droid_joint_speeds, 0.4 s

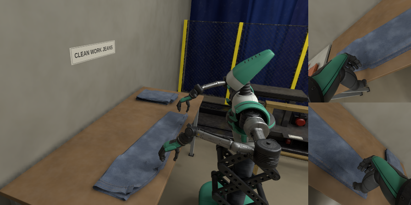R joints 95 89 -90 136 56 -65 59, 444 -280 902, 0 1 -100, 100 -6 0, 44, tips 15 17 125, 21 76 125, 4 77 126, -13 77 122, -28 79 109. L joints 97 98 -91 125 70 -54 33, 458 370 903, 0 -2 -100, -100 2 0, 44, tips 15 -18 125, 21 -76 126, 4 -76 126, -13 -77 122, -28 -79 109. Torso joints 204. Base. Camera 358 1303 1620, 19 -90 -39, -97 -22 4

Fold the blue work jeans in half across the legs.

[0.00, -0.01, 0.00, -0.01, 0.00, 0.01, -0.01, 0.54, 0.000, 0.000, 0.000, 0.000, 0.000, 0.000, 0.000, 0.000, 0.000, 0.000, 0.000, 0.000, 0.000, 0.000, 0.000, 0.00, -0.01, 0.00, -0.01, 0.00, 0.00, 0.01, 0.55, 0.000, 0.000, 0.000, 0.000, 0.000, 0.000, 0.000, 0.000, 0.000, 0.000, 0.000, 0.000, 0.000, 0.000, 0.000, 0.000, -0.044, -0.223, 0.268]
